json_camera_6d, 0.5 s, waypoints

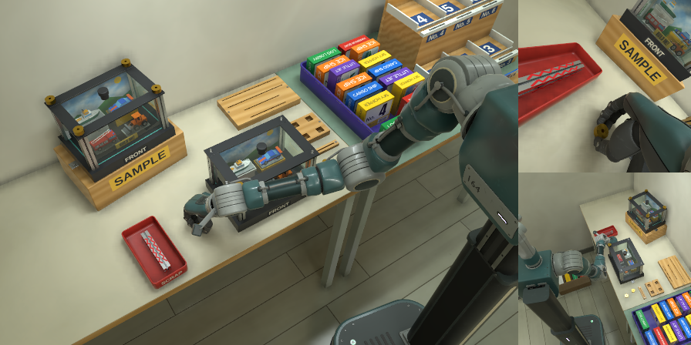R -163 150 1313, -1 64 77, -80 -47 38, 18, tips 15 29 124, 24 62 125, 6 61 125, -10 40 61, -21 39 55. Base. Camera 1130, 0 -63 -78
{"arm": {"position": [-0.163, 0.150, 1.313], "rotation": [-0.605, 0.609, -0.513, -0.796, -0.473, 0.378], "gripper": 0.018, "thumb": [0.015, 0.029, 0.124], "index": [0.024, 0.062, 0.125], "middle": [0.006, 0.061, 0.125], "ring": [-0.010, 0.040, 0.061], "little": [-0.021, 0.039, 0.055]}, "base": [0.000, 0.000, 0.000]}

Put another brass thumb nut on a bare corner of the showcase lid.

{"arm": {"position": [-0.162, 0.100, 1.252], "rotation": [-0.605, 0.608, -0.513, -0.796, -0.473, 0.378], "gripper": 0.003, "thumb": [0.016, 0.045, 0.119], "index": [0.023, 0.054, 0.122], "middle": [0.005, 0.054, 0.122], "ring": [-0.010, 0.041, 0.058], "little": [-0.021, 0.040, 0.052]}, "base": [0.000, 0.000, 0.000]}
